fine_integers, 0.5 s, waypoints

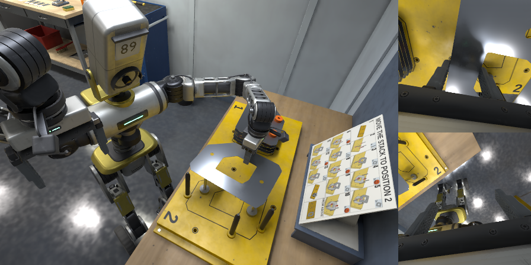R 332 -230 465, 0 0 -100, 0 -100 0, 110. L 435 276 180, 1 0 -100, 21 -98 0, 54. Base. Camera 675 -241 814, -50 50 -70, 68 73 4
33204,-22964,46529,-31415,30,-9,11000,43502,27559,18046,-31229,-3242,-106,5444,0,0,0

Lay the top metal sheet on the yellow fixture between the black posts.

33163,-22929,46546,-31412,26,-13,11000,44120,24140,17404,-30996,-5542,-86,3964,1,1,4
